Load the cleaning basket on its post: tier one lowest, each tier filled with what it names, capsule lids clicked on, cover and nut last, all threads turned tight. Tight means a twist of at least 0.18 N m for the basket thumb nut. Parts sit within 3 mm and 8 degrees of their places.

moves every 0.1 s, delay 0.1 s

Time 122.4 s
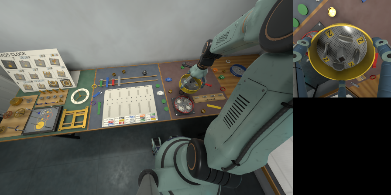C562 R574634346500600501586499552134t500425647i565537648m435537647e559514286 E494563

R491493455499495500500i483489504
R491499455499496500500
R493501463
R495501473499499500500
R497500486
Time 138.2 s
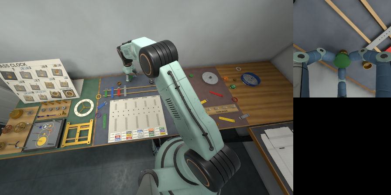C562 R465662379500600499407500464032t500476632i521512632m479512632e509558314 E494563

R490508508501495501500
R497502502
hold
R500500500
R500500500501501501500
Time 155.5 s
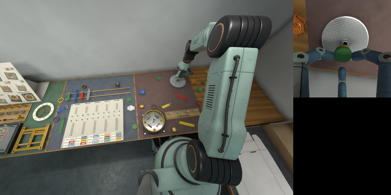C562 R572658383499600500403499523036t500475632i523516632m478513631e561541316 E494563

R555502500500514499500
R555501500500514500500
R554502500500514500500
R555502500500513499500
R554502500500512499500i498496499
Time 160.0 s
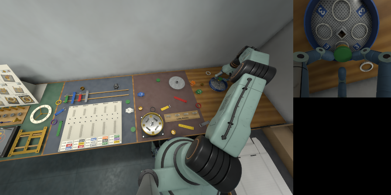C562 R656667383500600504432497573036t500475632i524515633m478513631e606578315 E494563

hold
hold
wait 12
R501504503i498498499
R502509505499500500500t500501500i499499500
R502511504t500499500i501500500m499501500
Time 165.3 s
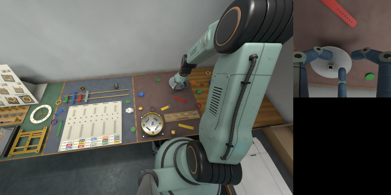C562 R557662356500600500404500526042t500471632i525515633m475514633e555529306 E494563

R447503485499490500500
R447502486499490501500
R447502486500491501500
R447502485500491501500
R446502485500491501500
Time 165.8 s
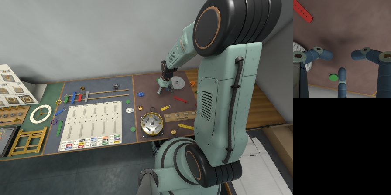C562 R528663348501600500400501508042t500471632i525515633m475514633e541527303 E494563

R447503485500491501500
R446503485500491501500
R447502486500492501500
R447503485499492500500
R448504485499492500500
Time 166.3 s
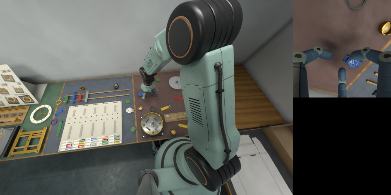C562 R499664340500600500400500492042t500471632i525515633m475514633e526529300 E494563

R446504485500493501500
R447505485500494501500
R449507486500494501500
R451509487500495501500
R460509489500497501500
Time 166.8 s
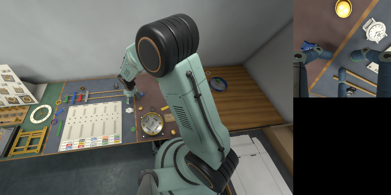C562 R471667332500600500402501479042t500471632i525515633m475514633e510534297 E494563

R472508492
R486504496
hold
R500500500
hold
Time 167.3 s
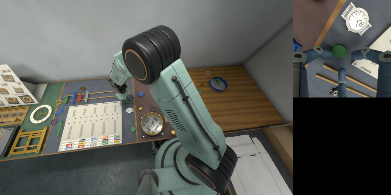C562 R461670329500600500403500478042t500471632i525515633m475514633e502539296 E494563

R501501500
R505504500
R508509500
R507513500
R503516500
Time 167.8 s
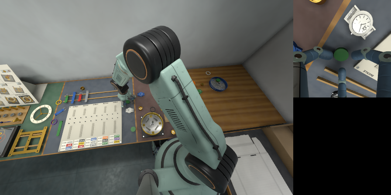C562 R463673329500600500403500478042t500471632i525515633m475514633e503540297 E494563

R501514500
R500509500
R500504500
R500503500
Rt500505500i496498500m504498500
hold
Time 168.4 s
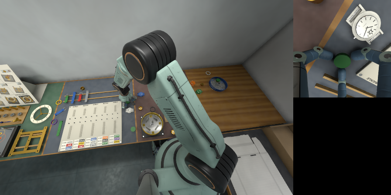C562 R463677329500600500403500478042t500471632i525514632m475514632e501543299 E494563

Rt500505501
Rt500499500i500500501m500500501
Rt500500499i498499499m503498499
hold
Rt500501500i497498499
hold
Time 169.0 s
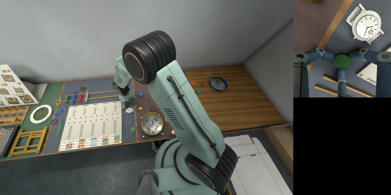C562 R463677329500600500403500478033t500475631i521512631m479512631e501543299 E494563

Rt500502501
Rt500502500
hold
R500500500
R500493500
R501484499500502500500m503498499
R505476496500515500500
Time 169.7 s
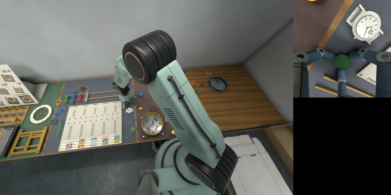C562 R463676329500600500403500478032t500476632i521512631m480512632e502542298 E494563

R511473494499530500500
R515477492499540500500m502499499
R517484490499545500500
R518488489500548500500
R518490489500549500500
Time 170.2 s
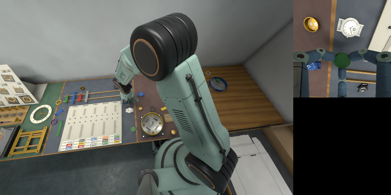C562 R469665326500600500406500533032t500476632i521512631m480512632e509532293 E494563

R518492489499548500500
R519494489499547500500
R521495489500548500500
R522497488500547500500
R522501487499539500500
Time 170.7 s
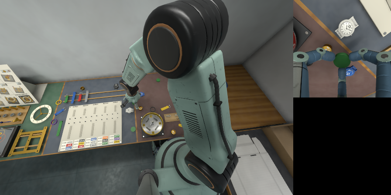C562 R480660320500600500468500595032t500476632i521512631m480512632e515525289 E494563

R520504488499529500500
R512503493500516500500
R504501497500505499500
hold
hold
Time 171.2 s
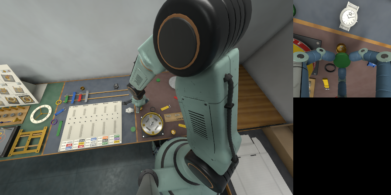C562 R488661315500600500512500599032t500476632i521512631m480512632e519522288 E494563

R499512499502500492500
R499522498505500485500
R498525498506500485500
R498522499505500490500
R500515499503500495500
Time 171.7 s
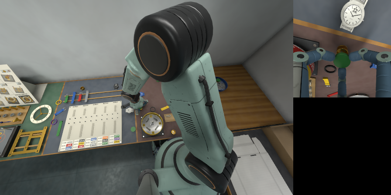C562 R488669314517598506511492599032t500476632i521512631m480512632e510529290 E494563

R501508500
R502504501
R504502502
R504501501498500503500
R503501501497500507500
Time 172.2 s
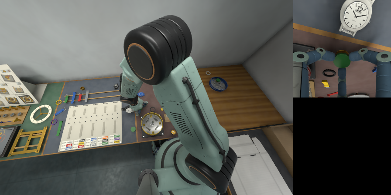C562 R489673315521597508511489599032t500476632i521512631m480512632e505533292 E494563

R502502501496500510500
R501502501495500511500
R501502501496500509500
R501501501498500507500i498499500m501499500
Rt500501500i499500500
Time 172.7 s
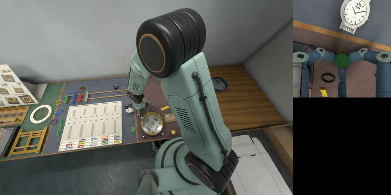C562 R489674315505600501512498599032t500476632i521512631m480512632e511531295 E494563

Rt500499500i501501500m499501500
Rt500496500i503502500m497502500
Rt500497500
Rt500498500i501500500
Ri501500500
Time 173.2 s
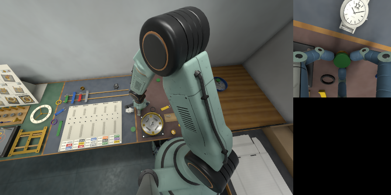C562 R489674315502600500512499599037t500473632i523513632m477513632e513531295 E494563

Rm499501500
hold
Rt500500501i501501501
hold
Rt500495502i505503503m495503503
R500496500500500501500t500491508i515509514m484509514
R500491500500500502500t500483513
R500489501
R500489503i503502502
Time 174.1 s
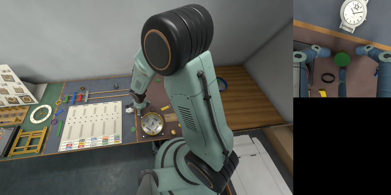C562 R489673315501600500512500599066t500462641i537521644m463522644e514529294 E494563

R501490506t500498502
R501492508t500499500
R501495510
R502497513
R502499516
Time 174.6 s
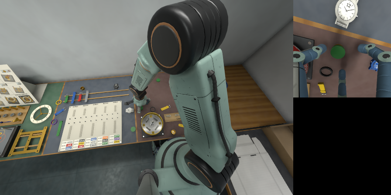C562 R490668318500600500512500599076t500454647i540523646m460523646e517527293 E494563

R502500517
R502500514
R501500510
R501503505
R500505502
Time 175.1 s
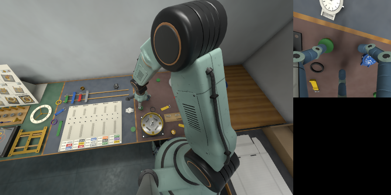C562 R491668326500600500512500599076t500454646i540523646m460523646e518528296 E494563

R500506501
R500506500
R500509500
R500511500t500500501
R500513500
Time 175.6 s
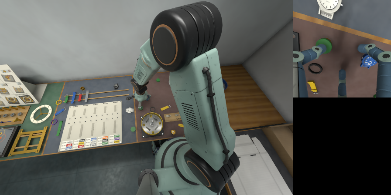C562 R490669327500600499512501599076t500454646i540523646m460523646e517530298 E494563

R500515501
R501518501t500499502
R501520502t500498503
Rt500497504
Rt500496504
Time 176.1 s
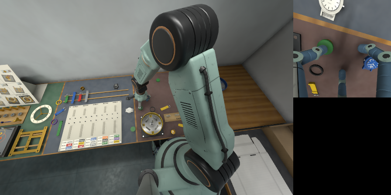C562 R490670326499600495513505599075t500456644i540523646m460523646e517531299 E494563

Rt500497505
Rt500497505
R500518500
R499514499
R499508498t500499504
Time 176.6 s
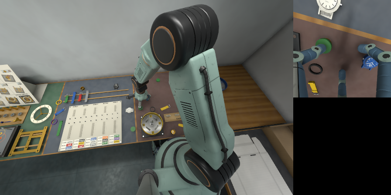C562 R490670327499600494513506599077t500453646i540523646m460523646e517531299 E494563

R500502499
R500496500t500504497i495497496m505497496
R501495500t500509490i490494488m510494489
R501494499t500512487i491495491m508495493
R502495496t500507496i497498500m504498500
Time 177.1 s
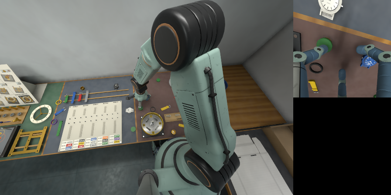C562 R491668326500600498512502599063t500460645i534520642m466520642e518529296 E494563

R502498493t500499500i498499497m502499496
R502499490t500499498
R503500487t500500496
R503500486t500502495m500500498
R503501486t500502500i497498498m504498498
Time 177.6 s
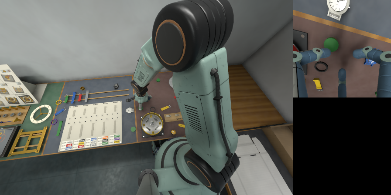C562 R492667322500600500512500599051t500466637i528516635m471517635e519526294 E494563

R503501488t500499502i501500500m500499500
R502500492t500501500i499500500m501499500
R501500496t500500498i502501501m498501501
Ri501501500
Rt500500499m499501500
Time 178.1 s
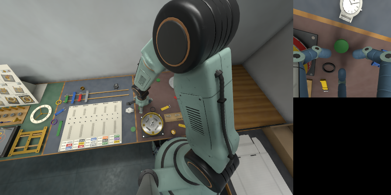C562 R493667317500600500512500599049t500467635i528516634m472516634e519525292 E494563

hold
R500501500
R500507499
R499514499
R499517500
R499516500
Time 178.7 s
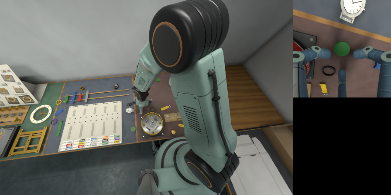C562 R493671316500600500512500599050t500467634i529517634m471517634e517527294 E494563

R500512499
R500507500
R501504500
hold
hold
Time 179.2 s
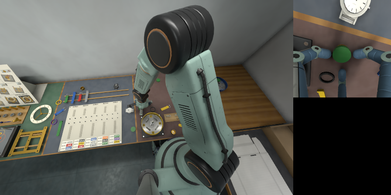C562 R493675316500600500512500599050t500467634i529517634m471517634e515531297 E494563

Rt500505499i496497499m504497499
hold
Rt500504499
Rt500501499i497498499m503498499
hold
Rt500503499i499500499m501500499
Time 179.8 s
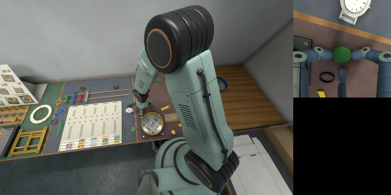C562 R493675316500600500512500599041t500471633i525514633m475514633e515531297 E494563

Rt500506499i497499499m503499499
Rt500505499
Ri497497498
hold
hold
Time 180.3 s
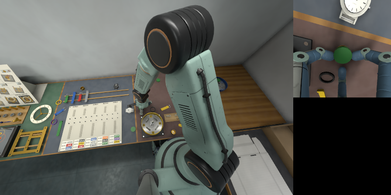C562 R493675316500600500512500599036t500475633i524515633m479512632e515531297 E494563

Ri498497499
hold
R500495500
R500487500
R500476500t500501499i499497499m499500500
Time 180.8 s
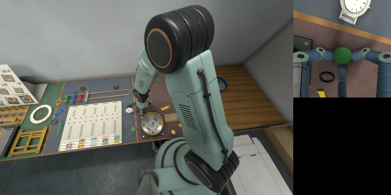C562 R493674316500600500512500599036t500475633i523515632m479512632e515530296 E494563

R500465500
R504463501i499498499
R511470503499501500500i498497499
R524481507499502500500i497497499
R539488512500504500500m501500500
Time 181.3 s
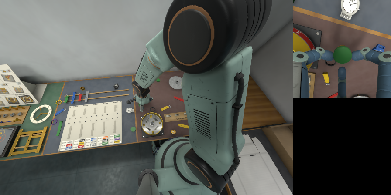C562 R495658317500600500513500599037t500474632i524514633m478512632e524520287 E494563

R550492515500505500500
R556495516500505500500
R559498517500506499500
R560499518500507499500
R560500517500507499500
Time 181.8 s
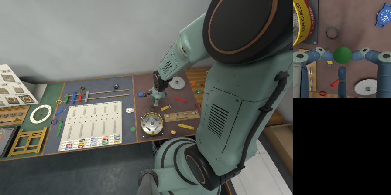C562 R521654325499600500521501598036t500474632i523514633m479512632e538515287 E494563

R560501517500507499500
R561501518500508499500i498498499m499500500
R561501518501508499500
R560502517501508498500i499498499
R560502517500508498500i498497499
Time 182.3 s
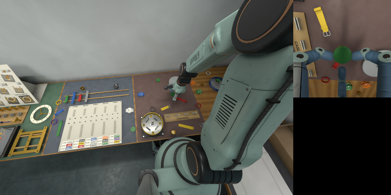C562 R553654334498600500535501594036t500474632i523515633m478512632e552517291 E494563

R561502517500509499500t500502499
R561502518500509499500i498497498m501500499
R560503517500508499500
R559505517500508499500
R560506518500509499500
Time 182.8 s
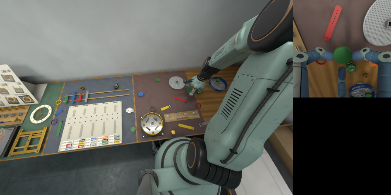C562 R585655343499600500549501587036t500474632i523514632m479512631e567522297 E494563

R560506518500508499500
R559505517500508499500
R559505516501508499500
R559505517501507499500
R559506517500507499500
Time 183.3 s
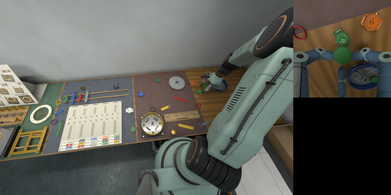C562 R618658353499600500562501578036t500474632i523514632m479512631e584534303 E494563

R559507517500507499500
R558508517501506499500
R557509516501505499500
R556511516500505499500
R548512514
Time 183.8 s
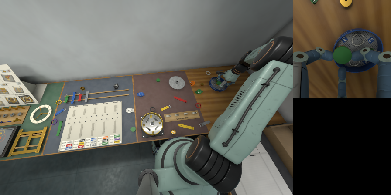C562 R650662362499600500571501570036t500474632i523514632m479512631e601553308 E494563

R535511511501502499500
R520508507
R509503503
hold
R500500500
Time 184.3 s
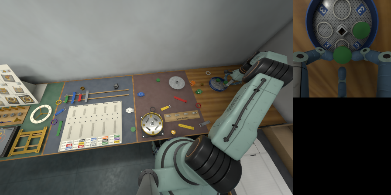C562 R666666367500600500574500568036t500474632i523514632m479512631e611571309 E494563

hold
R499503500499500503500
R499509501497500507500
R499513501496500509500
R499513500496499508500
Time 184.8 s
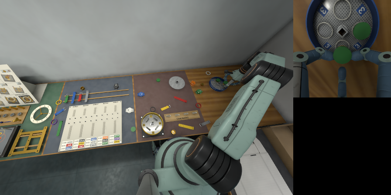C562 R666668367495600498573505568036t500474632i523514632m479512631e613576310 E494563

R499511499
R499509500499500502500
R499506500
hold
hold
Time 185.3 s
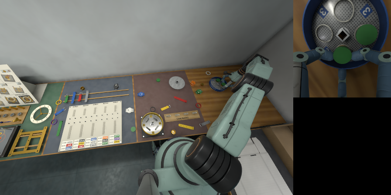C562 R665673367487599494572514568036t500474632i523514632m479512631e615592310 E494563

R500501500
R500502500
R500502500
R500502501
hold
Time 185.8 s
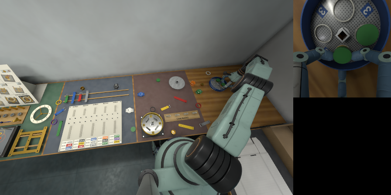C562 R665674367487599494572514568036t500474632i523514632m479512631e615592310 E494563

R500501500i499499500
R500501500t500500501i500500501
Rt500498500i502501500m498501500
Rt500495500i504502501m496502500
hold
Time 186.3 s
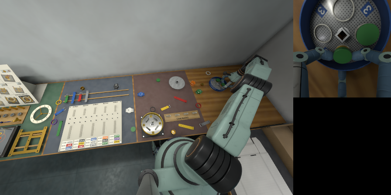C562 R665675367487599494572514568038t500473633i524516632m478513631e615593310 E494563

Rt500497500i503501501m497502500
Rt500498500i501500499m497502501
Ri501499499
Rm498501501
hold
Rm499500501
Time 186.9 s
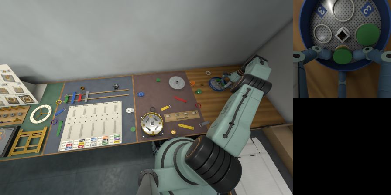C562 R665675367487599494572514568048t500468633i528516632m472516633e615593310 E494563

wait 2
Rt500504500i496498500m504498500
hold
Ri496498500m504498500
Rt500502500i499500500m501500500
Rt500503499i498499499m502499499
hold
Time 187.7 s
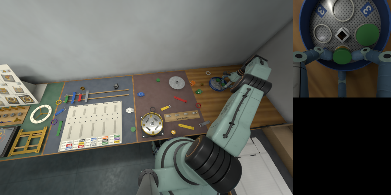C562 R665675367487599494572514568040t500472633i524514632m476514633e615593310 E494563

Ri498498499m502499499
hold
hold
Rt500502500i498498499
hold
hold
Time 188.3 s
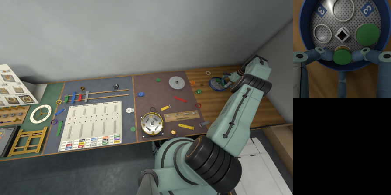C562 R665675367487599494572514568037t500473632i524515632m478513632e615593310 E494563

hold
hold
R500500501504500503500
R499501502508500506500
R500502500512500509500
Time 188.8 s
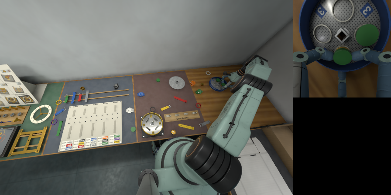C563 R665675368486599496572513568037t500474633i524515632m478513632e616592309 E494563

R501503498514500511500
R502503498510500508500
hold
R500502499t500501500i499499500
Rt500499500i501501500m498501501
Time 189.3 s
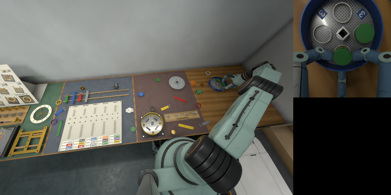C562 R665675368473595513570511570036t500474633i523515632m479512631e620590305 E494563

Rt500496500i503502500m496503501
Rt500495500i504502502m495503501
Ri503501501
R500502500i501500500m495503501
Rm494503502
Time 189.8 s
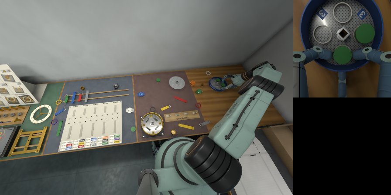C562 R665676368473595513571511570044t500469633i527517633m478513631e620590305 E494563

hold
Rm494503502
Rm494503502
Rm494504502
Rm494504502
R500502499499500499500
R500498499496501493500m494503503
R500492500493501486500m494503503
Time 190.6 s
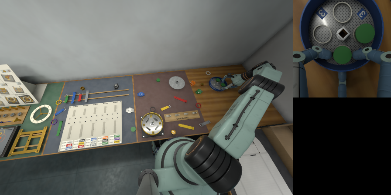C562 R665676368475596512571510570046t500468633i527516633m474516631e620589305 E494563

R500484501492501483500m498501502
R500478500492501483500m502499500
R500478500494501489500i501500500m503498499
R500483500
R500491500499500499500
